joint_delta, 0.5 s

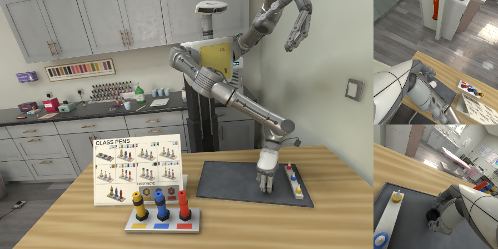R joints 77 26 -104 55 -115 74 -57, 709 -197 24, 0 0 -100, 41 -91 0, 29, tips 15 27 134, 26 72 135, 7 72 135, -11 43 66. L joints 111 2 -31 31 71 -101 81, 693 -204 586, -43 -54 -73, -79 -17 59, 104, tips 9 10 133, 25 -112 135, 6 -113 135, -11 -113 131. Torso joints 893. Base. Camera 1109 -708 593, -83 38 -40, 46 88 -12

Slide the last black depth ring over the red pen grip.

R527576494592504508510486t502516496i499491498m499493497r500501495 L501499500498500501500500 B500500500
